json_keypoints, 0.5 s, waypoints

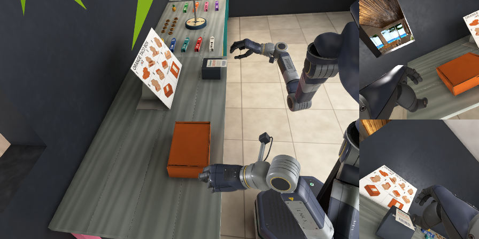R 389 -579 140, 86 -5 -51, 51 -4 86, 30, tips 15 25 124, 24 70 125, 6 70 126, -10 40 66, -22 40 59. L 472 242 194, 25 -29 -93, -97 -1 -26, 44, tips 15 -17 124, 24 -76 126, 6 -76 125, -10 -40 66, -21 -39 59. Base. Camera 453 648 874, 17 -69 -70, -98 -12 -12
{"right": {"points": [286.4, -572.8, 201.8, 376.5, -577.9, 118.8, 402.2, -579.8, 162.0], "thumb": [15.1, 24.6, 124.0], "index": [24.3, 69.7, 125.3], "middle": [6.3, 70.0, 125.9], "ring": [-10.2, 40.5, 65.6], "little": [-21.7, 39.5, 59.1]}, "left": {"points": [442.2, 276.4, 305.2, 441.2, 241.8, 185.9, 503.0, 242.5, 202.3], "thumb": [14.7, -17.3, 124.4], "index": [23.6, -76.2, 125.6], "middle": [6.0, -76.4, 125.2], "ring": [-9.6, -40.2, 65.8], "little": [-21.3, -39.0, 59.4]}, "base": [0.0, 0.0, 0.000]}

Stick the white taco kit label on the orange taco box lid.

{"right": {"points": [285.7, -576.2, 200.8, 376.2, -581.9, 118.3, 401.7, -583.8, 161.9], "thumb": [15.3, 23.9, 124.0], "index": [24.4, 70.1, 125.2], "middle": [6.3, 70.0, 126.0], "ring": [-10.5, 40.7, 65.3], "little": [-21.4, 39.5, 59.2]}, "left": {"points": [441.7, 279.2, 305.9, 440.4, 244.6, 186.6, 502.5, 245.4, 202.9], "thumb": [14.8, -17.2, 124.4], "index": [23.5, -75.7, 125.5], "middle": [6.1, -76.0, 125.1], "ring": [-9.7, -40.5, 65.2], "little": [-20.9, -39.0, 58.7]}, "base": [0.0, 0.1, 0.000]}
